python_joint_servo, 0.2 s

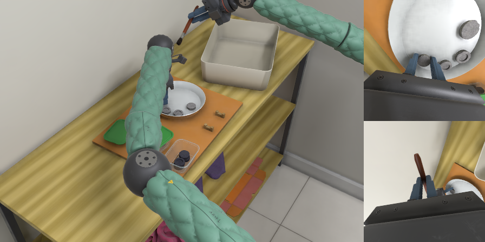R joints 95 44 -75 80 86 -50 83, 1046 -252 261, 71 46 -53, -34 -43 -84, 11. L joints 94 7 -88 53 91 -94 -63, 993 -64 32, 0 0 -100, -94 34 0, 32. Torso joints 447. Camera 72 632 972, 56 -48 -67, -65 -76 0
right.servo_j([1.653, 0.770, -1.301, 1.393, 1.508, -0.880, 1.452])
right.gripper.move(0.011)
left.servo_j([1.638, 0.127, -1.535, 0.934, 1.594, -1.635, -1.106])
left.gripper.move(0.032)
torso.move(0.447)

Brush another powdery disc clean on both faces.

right.gripper.move(0.000)
left.servo_j([1.645, 0.125, -1.530, 0.929, 1.595, -1.644, -1.108])
left.gripper.move(0.026)
